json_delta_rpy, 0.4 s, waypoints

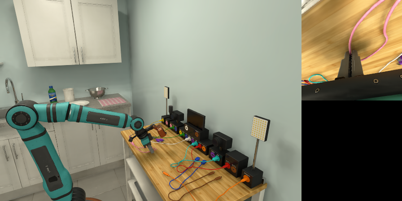R 532 -171 880, 37 -21 -91, 49 87 0, 3. Camera -49 -910 1482, 60 76 -27, 78 -62 -3

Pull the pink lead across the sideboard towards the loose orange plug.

{"arm": {"position": {"x": 0.2, "y": -0.5, "z": 0.1}, "grip": 0.14}}
